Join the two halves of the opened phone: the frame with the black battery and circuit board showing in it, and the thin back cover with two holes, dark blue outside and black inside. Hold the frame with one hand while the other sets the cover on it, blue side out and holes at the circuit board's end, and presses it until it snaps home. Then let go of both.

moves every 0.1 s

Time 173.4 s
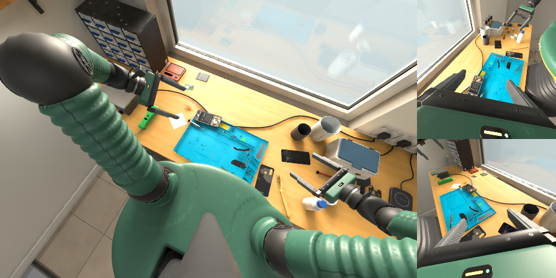C567 R598657290455556569579490560110e596549233 L477637347579562499481522405110e449542296

R500499499 L499499499
R499496499 L499496499
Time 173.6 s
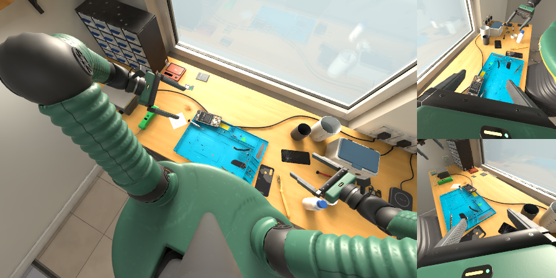C567 R598657290455556569579490560110e596549233 L477637347579562498481522405110e449542296

R499490499e500491500 L500490499e500491500
R499481499e501483500 L500481499e500482501
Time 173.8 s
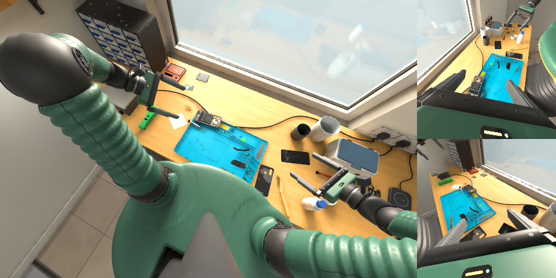C567 R597657290455556569579490560110e595548233 L477637346579562498481522404110e450542296

R500474499e500476500 L499475499e500477500
R500471499e496475500 L499471499e501476497
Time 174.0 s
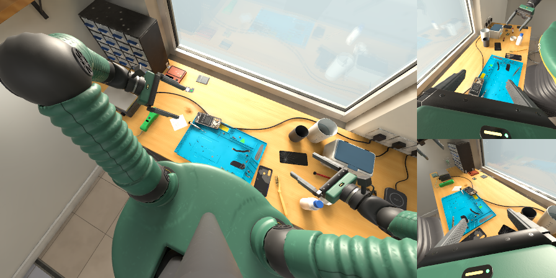C567 R598656290455556569579490560110e595549233 L477636347579562498481522404110e450543296

R500473499e497476500 L500473499e501477498
R499476499e500478500 L500476499e501478500
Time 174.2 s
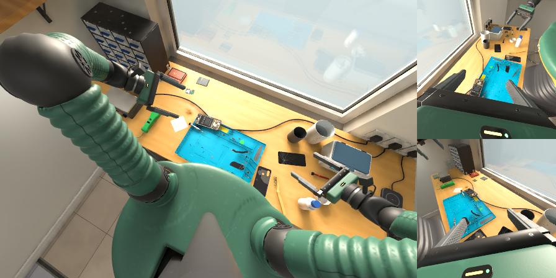C567 R598656290455556569579490560110e594549233 L477635347579562498481522405110e450543295

R499478499e501479500 L499478499e500479501
R500480499e503480500 L499480499e499480502
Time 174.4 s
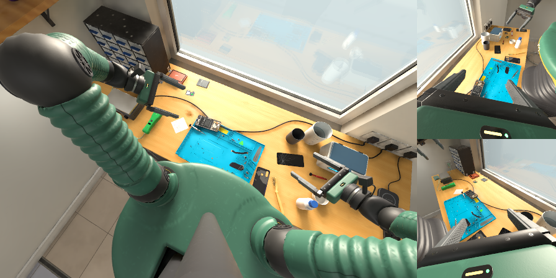C567 R598656290455556569579490560110e594549233 L477636347579562498481522404110e450543295

R500486499e506485501 L500486499e498482504
hold
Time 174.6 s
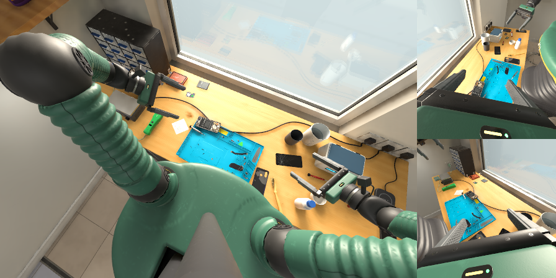C567 R598657290455556569579490560110e596549233 L477637347579562498480522405110e450543296

hold
hold
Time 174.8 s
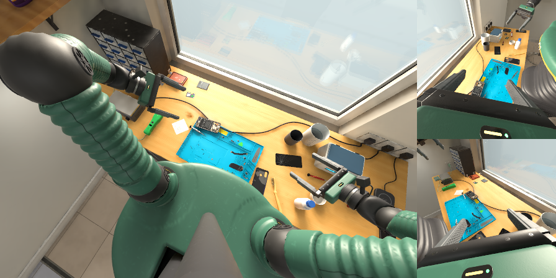C567 R598658290455556569579490560110e596549233 L477637346579562498481522404110e449542296

hold
R499498499
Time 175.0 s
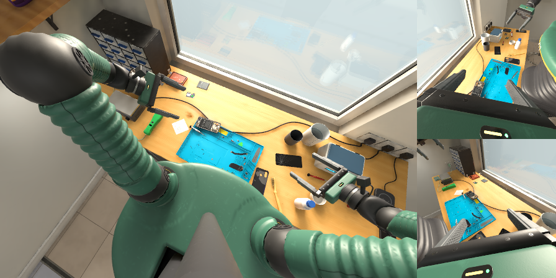C567 R598658290455556569579490560110e596549233 L477637346579562498481522404110e450542296

R499499499500500500472 L499498499
R499507504500504500500
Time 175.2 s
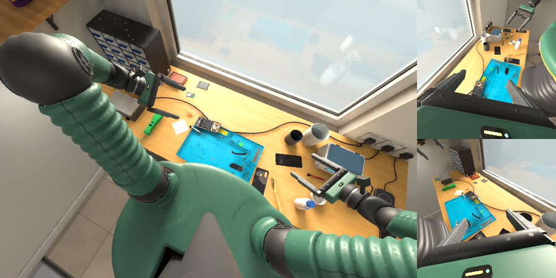C567 R598658290455556570580490560096e596549233 L477637347579562498481522405110e450542296

R498518509500509501500
R497529513500513501500
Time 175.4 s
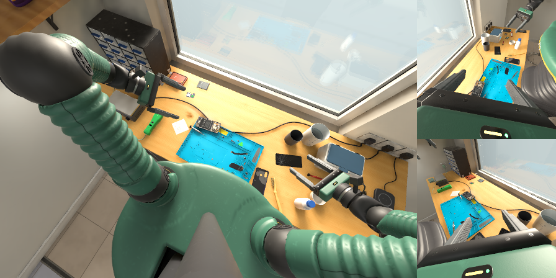C567 R597661292458556572583491555082e598551233 L477637347579562498481522404110e450542296

R497536515500516501500
R497539516500518502500
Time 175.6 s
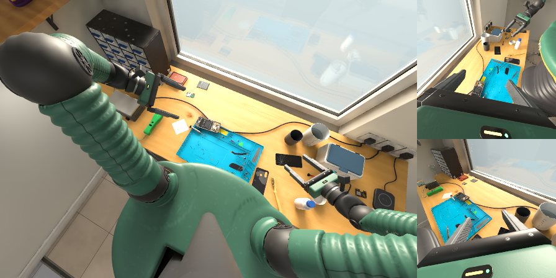C567 R597669295466555576588491546082e604555234 L477637347579562498481522404110e450542296

R497540516499519502500
R497540516499519501500
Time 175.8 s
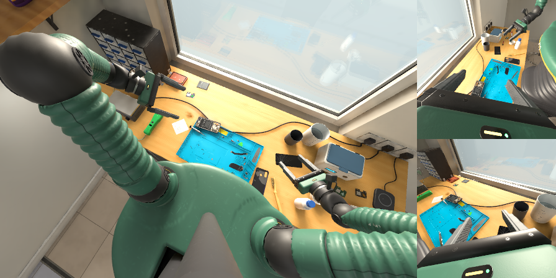C567 R596680300477555581595494531082e611563234 L477637347579562498481522404110e449542296

R496540515499519501500
R496539513499519501500
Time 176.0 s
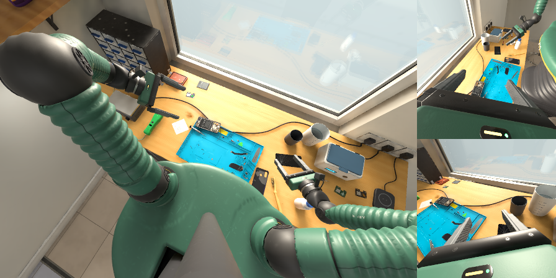C567 R595688303487555583598495518082e618572236 L477637347579562498481522404110e449542296

R495539510499519501500
R492538504499519501500
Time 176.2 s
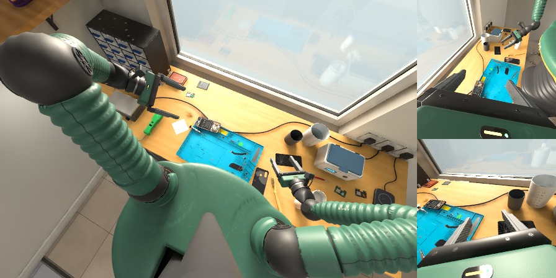C567 R594696305498555584600497505082e624584239 L477637347579562498481522404110e449542296

R489537498499519501500
R486535488498519501500
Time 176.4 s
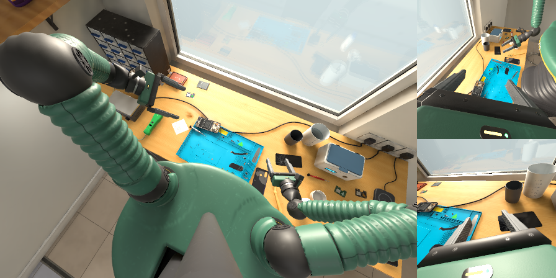C567 R591704305508555583600498492082e627597242 L477637346579562498481522404110e449542296

R482532479498519501500
R479528471499517501500
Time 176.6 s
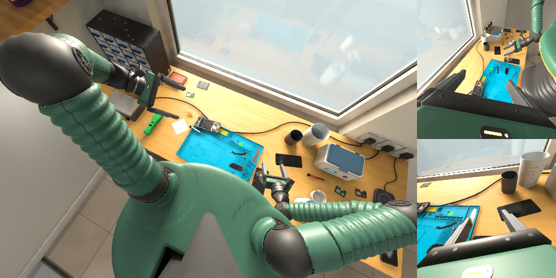C567 R589709301516557581598498482082e629612243 L477637346579562498481522404110e449542296

R477523465500514501500
R477517461500511501500
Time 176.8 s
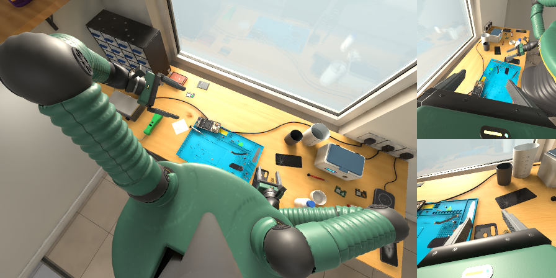C567 R584715294523557579596499472082e628626241 L477637346579562498481522404110e449542296

R478512460500508500500
R479509461500505500500
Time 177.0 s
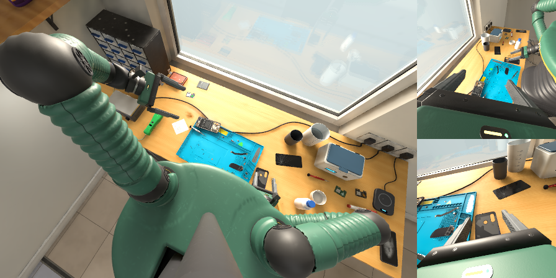C567 R578718284529557577594500466082e626637237 L477637347579562498481522405110e450542296

R481509462e490533471
R484509467e492524469
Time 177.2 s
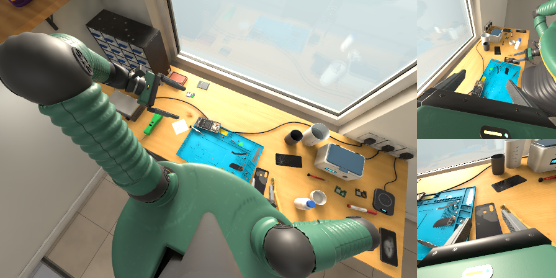C567 R575720276530557577593500464082e624644232 L477637346579562498481522404110e450542296

R488507474e493516473
R493504484e496508484
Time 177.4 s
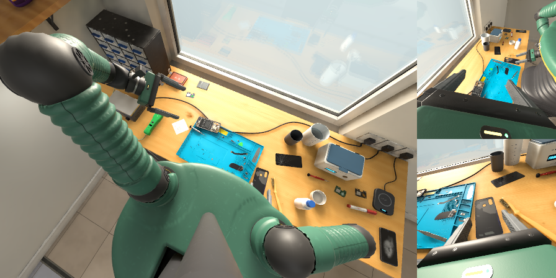C567 R573722272529557577593500464082e623649226 L477637347579562498481522405110e450542296

hold
hold
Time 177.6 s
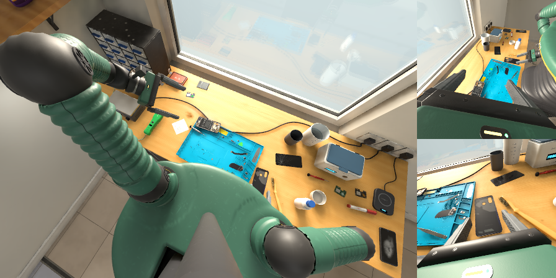C567 R572722271529557577593500464082e622649224 L477637347579562498481522405110e450542296

hold
hold
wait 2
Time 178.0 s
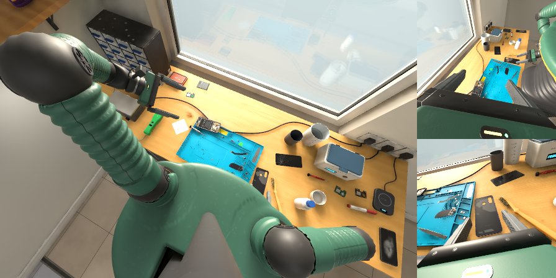C567 R572722271529557577594500465082e622649224 L477637347579562498481522404110e450542296

R500498499
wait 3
R499501499
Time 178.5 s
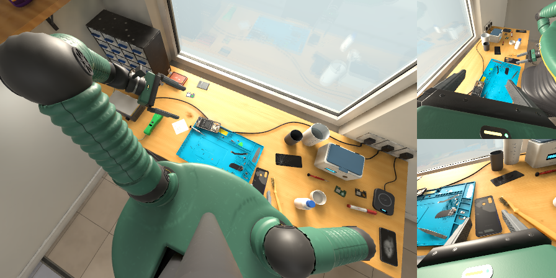C567 R572722271529557577593500465082e622649224 L477637347579562498481522404110e450542296

R499503499
R500504500
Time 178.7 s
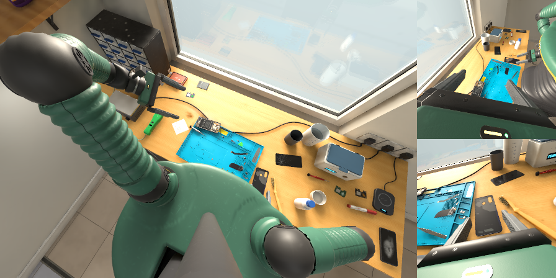C567 R572722271529557577594500465082e622650224 L477637347579562498481522404110e450542296

R500505500
R500505500
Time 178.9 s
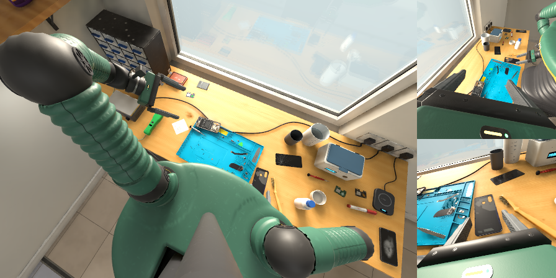C567 R572724271529557577594500465082e622650224 L477637347579562498481522404110e450542296

R500505499
R500504499
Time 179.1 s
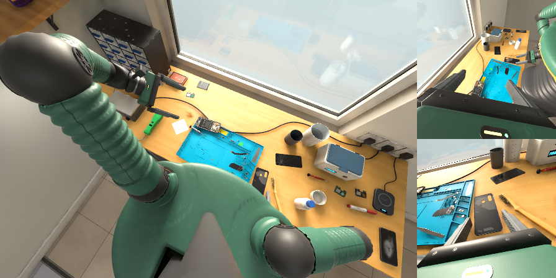C567 R572725271529557577594500465082e621651224 L477637347579562498481522404110e450542296

R499504499
R499504499
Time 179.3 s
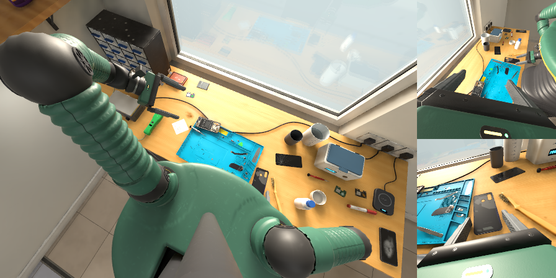C567 R572726271529557577593500464082e621651224 L477637347579562498481522404110e450542296

R500499499
hold
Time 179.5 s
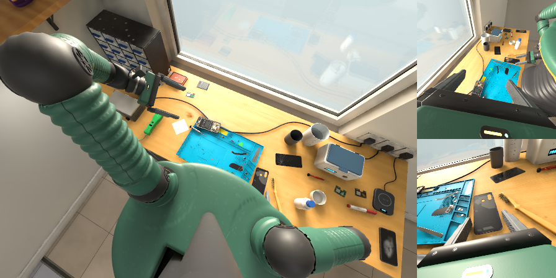C567 R572726271529557577593500464082e621651224 L477637347579562498481522405110e450542296

hold
hold
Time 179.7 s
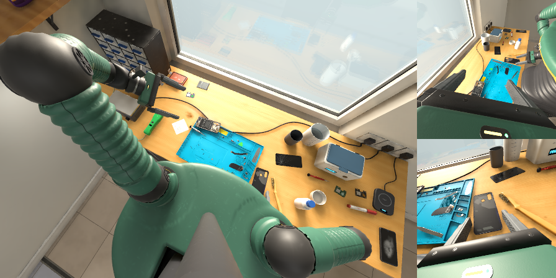C567 R572726271529557577593500465082e621651224 L477637347579562498481522404110e450542296

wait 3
R500500500
R500502500
